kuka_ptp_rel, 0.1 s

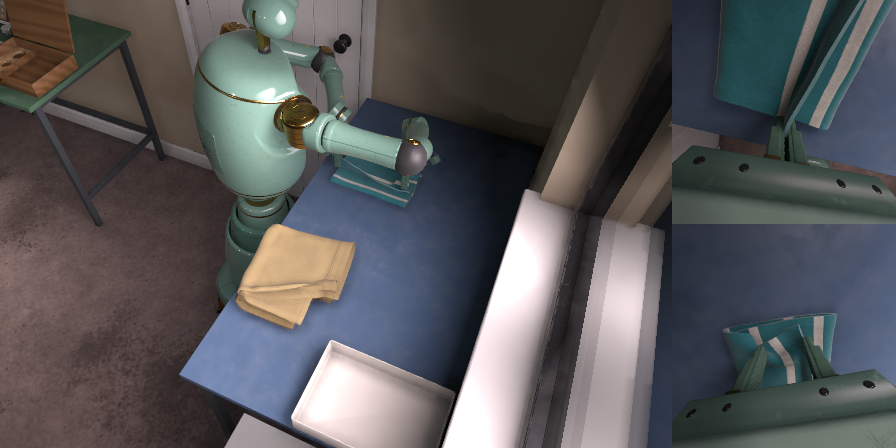R joints 106 59 -122 114 -119 81 -98, 417 -311 49, -6 -4 -100, -77 -64 7, 51. L joints 77 -9 -100 103 102 -107 98, 264 -110 36, 0 -1 -100, -77 -64 1, 3. Torso joints 298. Base. Camera -404 -1280 1338, 31 55 -77, 87 -49 0

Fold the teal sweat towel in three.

R: PTP_REL {A1 -0.03, A2 0.42, A3 -0.38, A4 0.13, A5 -0.22, A6 0.73, A7 0.75}
R: GRIP(42.9)
L: GRIP(0.0)
